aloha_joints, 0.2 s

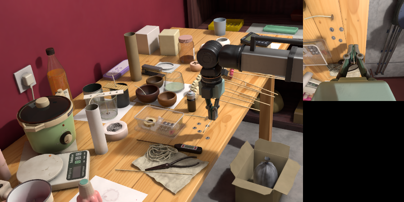R joints 28 93 120 113 -1 -92 96, 662 -324 840, 0 -2 -100, -83 55 0, 1. Torso joints 546. Base. Camera 812 755 1534, 4 -87 -49, -99 2 -12
[0.482, 1.616, 0.120, 0.113, -0.015, -1.613, 1.676, 0.01, 0.546, 0.000, 0.000, 0.000]

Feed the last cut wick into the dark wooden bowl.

[0.497, 1.655, 0.142, 0.136, -0.097, -1.621, 1.550, 0.01, 0.546, 0.000, 0.000, 0.000]
